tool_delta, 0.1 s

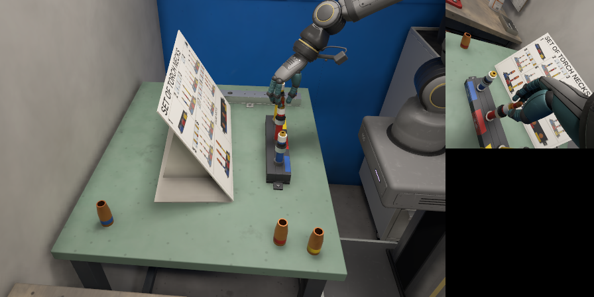R 153 459 736, 1 100 1, -92 1 -39, 16, tips 13 25 105, 20 54 106, 6 54 105. Base. Camera 627, 0 64 77, 100 0 0

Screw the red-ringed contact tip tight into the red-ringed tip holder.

R499501498499499429501t500500500i500501500m500501500
